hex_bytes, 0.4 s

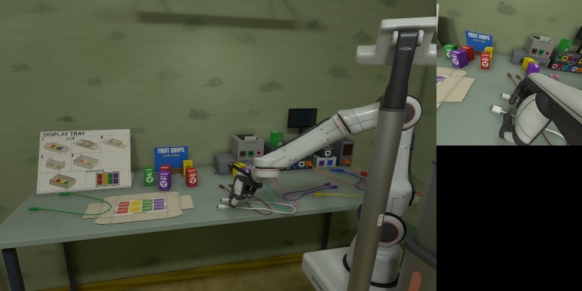R 59 537 1013, -41 91 9, 9 -5 99, 14, tips 24 42 154, 24 92 157, 9 62 105, -14 57 94, -30 56 84. Base. Camera 1391, 0 27 96, 100 -1 0

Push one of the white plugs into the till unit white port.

81F7DB81B7FD7EF7DDE61800800800800800800800800800800800800800800800800800800
